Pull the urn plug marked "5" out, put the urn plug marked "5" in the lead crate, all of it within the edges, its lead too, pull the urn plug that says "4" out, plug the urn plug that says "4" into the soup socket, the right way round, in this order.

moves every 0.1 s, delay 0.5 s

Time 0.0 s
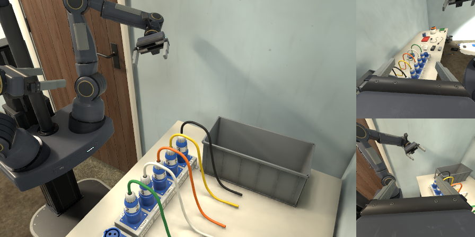C538 R414598425561533572577496437110e307586414 L476617486497526403406532511110e403578540

hold
L500503498501498501500
L500508493501495502494
R499499500 L500515488502490504500
L500521483504486506489
L500525481505485507500
L501527480505484507495
L501527480505483508500
L501526481505483508496
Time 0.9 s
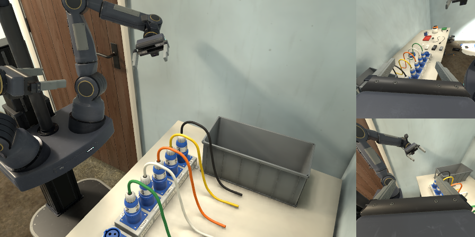C538 R414598424561533572577496437110e307586414 L476620483503527404404528505106e400579540

L500527481505483507500
L500526481504484507495
L500526481504484507500
L501527481505484507496
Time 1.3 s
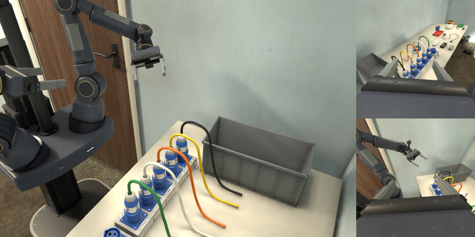C538 R414598424561533572577496437110e307586414 L476631475522535409403518484094e393580540

L500527481505483508500
L500527481504483508495
L499526482504484507500
R500500501 L499526484505485507500e545499508
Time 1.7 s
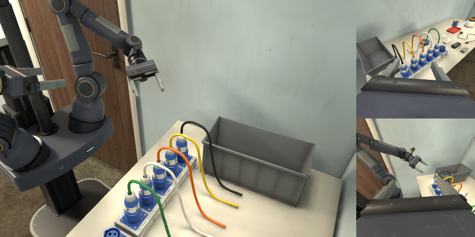C538 R413598424561533572577496437110e307586414 L476643466539545419408510461085e390580540

L499526484505485507496e555500503
L500525483504485507500
L499526482504484507496
L499525483504484507500
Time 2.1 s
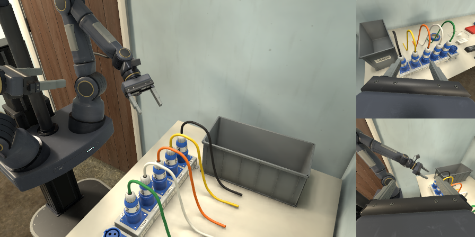C538 R413598424561533572577496437110e307586414 L476655458551555434420503441076e399579541

L498522486504486506500
L498517489503490504500
L499510494502494502500
L499503498501497501500
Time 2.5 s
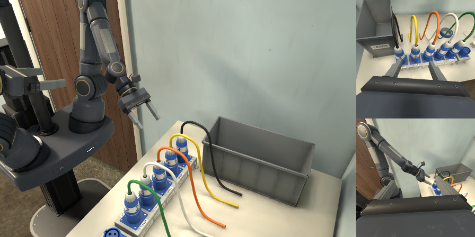C538 R414598425561533572577496437110e307587414 L476666450558565451435500424068e424579538

L499500500500499500497
L500499501500500500497
L500500501500500500497
L500499501
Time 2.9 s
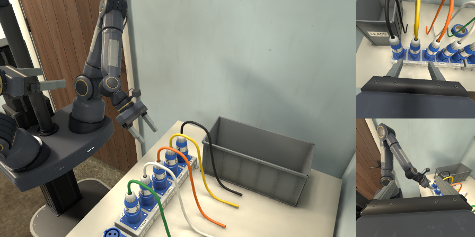C538 R414598424561533572577496437110e307587414 L475674445560571463448500415068e442582527

hold
hold
hold
hold
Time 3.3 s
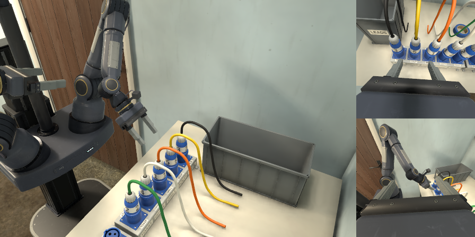C538 R414598424561533572577496437110e307586414 L475674445560571464449500414066e442583527

hold
L499499501
hold
L499499501
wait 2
L504507499
L509516496
L515525493
L518529491
